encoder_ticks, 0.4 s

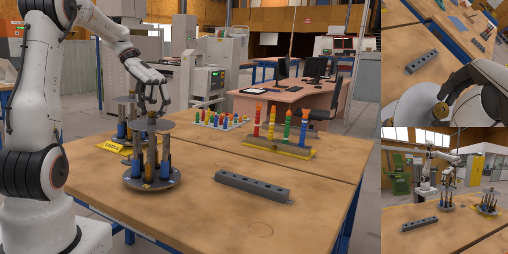R joints -12 13 91 -70 109 75, 582 -27 281, -2 0 -100, -8 -100 0, 41, tips 21 35 177, 34 97 178, 8 97 178, -14 60 84, -31 58 76. Torso joints 496. Base. Camera -402 -498 539, 91 30 -28, 32 -95 3
1916,2195,3079,1256,3283,2905,41,21,35,177,34,97,178,8,97,178,-14,60,84,-31,58,76,496,0,0,2048

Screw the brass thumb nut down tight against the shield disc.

1957,2010,3293,1421,2825,2664,39,21,35,177,33,97,178,9,97,178,-14,57,93,-30,57,81,496,0,0,2048
